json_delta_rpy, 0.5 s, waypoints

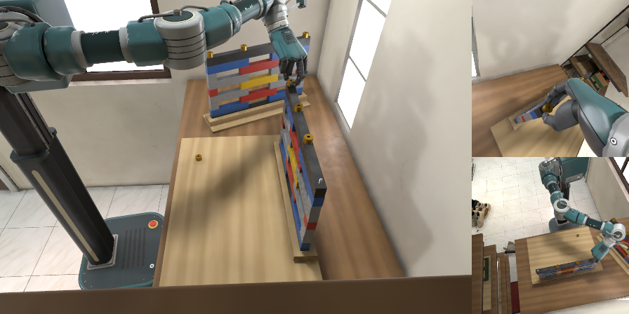R 695 -56 299, 0 0 -100, 38 -92 0, 20, tips 14 29 124, 24 64 125, 7 65 124, -10 41 57, -22 40 52. Base. Camera 417 -797 743, 11 71 -70, 99 -17 -2

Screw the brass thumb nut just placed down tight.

{"arm": {"position": {"x": -0.9, "y": -2.1, "z": 0.1}, "rotation": {"roll": 0.4, "pitch": 0.1, "yaw": 54.1}, "grip": 0.20, "thumb": {"thumb_x": -0.1, "thumb_y": 1.0, "thumb_z": -0.1}, "index": {"index_x": 0.0, "index_y": 0.3, "index_z": 0.0}, "middle": {"middle_x": 0.2, "middle_y": -0.7, "middle_z": -0.2}, "ring": {"ring_x": -0.1, "ring_y": 0.0, "ring_z": -0.3}, "little": {"little_x": 0.3, "little_y": 0.0, "little_z": 0.2}}}
